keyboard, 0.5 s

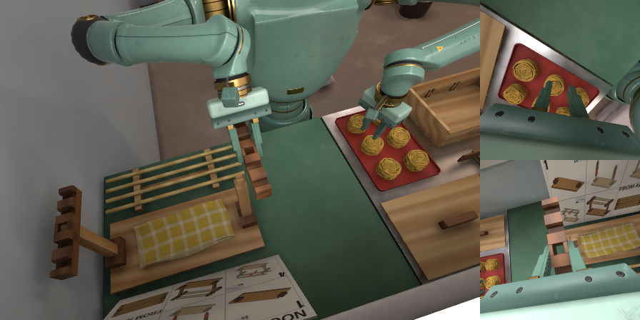R -20 445 295, 16 82 -55, -96 0 -28, 30. L 318 614 465, -1 100 -2, -55 1 84, 30. Base. Camera 731, -7 84 53, 100 9 0

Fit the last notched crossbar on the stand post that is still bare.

R> a22 f12 s29 x30
